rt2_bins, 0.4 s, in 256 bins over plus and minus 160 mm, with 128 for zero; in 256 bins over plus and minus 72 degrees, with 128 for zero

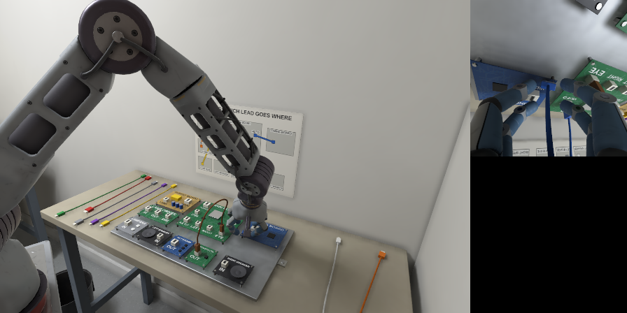R 877 -73 52, 26 39 -88, -76 65 7, 33, tips 18 -25 146, 18 25 147, -18 25 146, -18 -25 147. Base. Camera 435 -581 531, 57 74 -35, 80 -60 3

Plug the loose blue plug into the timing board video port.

0 129 129 129 128 128 128 251 128 137 126 128 115 124 128 115 124 128 141 124 128 128 128
